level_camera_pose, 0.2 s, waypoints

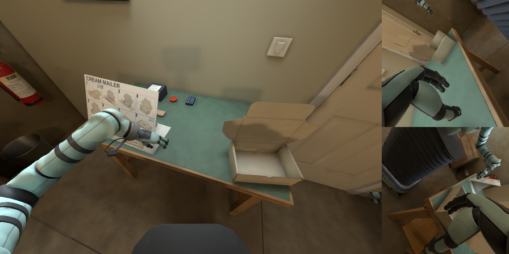R 534 375 79, 13 96 25, -99 11 9, 72, tips 12 -3 104, 17 81 105, 4 81 106. L -137 441 289, 8 97 22, -100 9 -1, 41, tips 12 -12 104, 18 -67 105, 3 -66 105. Base. Head 0 40. Camera 555, 0 74 67, 100 0 0
R633594270513596525401511509072t500500500i500500500m500500500 L466610322508597522400509499041t500500500i500500500m500500500 B500500500 E500500

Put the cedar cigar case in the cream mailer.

L466610322508597522400509499042 B513560519
